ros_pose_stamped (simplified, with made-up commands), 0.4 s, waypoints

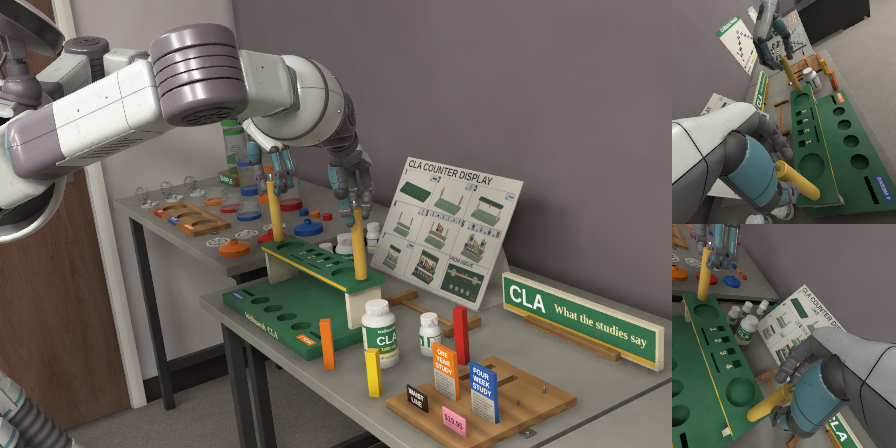R 702 -96 272, 1 -1 -100, 62 78 0, 33, tips 21 31 153, 34 85 154, 9 85 154. L 606 262 269, -1 0 -100, -54 84 1, 33, tips 21 -31 153, 34 -85 154, 9 -84 154. Base. Camera 268 -1640 744, 24 93 -29, 96 -28 -10
right_pose: {position: {x: 0.7024, y: -0.0960, z: 0.2721}, orientation: {x: 0.331, y: 0.944, z: -0.004, w: 0.007}}
right_gripper: {position: 0.0332}
right_thumb: {thumb_x: 0.0213, thumb_y: 0.0313, thumb_z: 0.1527}
right_index: {index_x: 0.0340, index_y: 0.0848, index_z: 0.1545}
right_middle: {middle_x: 0.0092, middle_y: 0.0849, middle_z: 0.1543}
left_pose: {position: {x: 0.6058, y: 0.2618, z: 0.2692}, orientation: {x: 0.283, y: -0.959, z: -0.001, w: 0.006}}
left_gripper: {position: 0.0333}
left_thumb: {thumb_x: 0.0213, thumb_y: -0.0309, thumb_z: 0.1533}
left_index: {index_x: 0.0341, index_y: -0.0848, index_z: 0.1545}
left_middle: {middle_x: 0.0094, middle_y: -0.0844, middle_z: 0.1542}
base: {forward: 0.0000, left: 0.0000, turn_left: 0.000}

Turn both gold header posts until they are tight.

right_pose: {position: {x: 0.7035, y: -0.0972, z: 0.2716}, orientation: {x: 0.111, y: 0.994, z: -0.001, w: 0.002}}
right_gripper: {position: 0.0334}
right_thumb: {thumb_x: 0.0215, thumb_y: 0.0304, thumb_z: 0.1526}
right_index: {index_x: 0.0340, index_y: 0.0848, index_z: 0.1552}
right_middle: {middle_x: 0.0092, middle_y: 0.0847, middle_z: 0.1549}
left_pose: {position: {x: 0.6055, y: 0.2615, z: 0.2688}, orientation: {x: 0.495, y: -0.869, z: -0.001, w: 0.000}}
left_gripper: {position: 0.0337}
left_thumb: {thumb_x: 0.0208, thumb_y: -0.0304, thumb_z: 0.1533}
left_index: {index_x: 0.0341, index_y: -0.0847, index_z: 0.1545}
left_middle: {middle_x: 0.0094, middle_y: -0.0843, middle_z: 0.1543}
base: {forward: -0.0002, left: 0.0003, turn_left: 0.000}
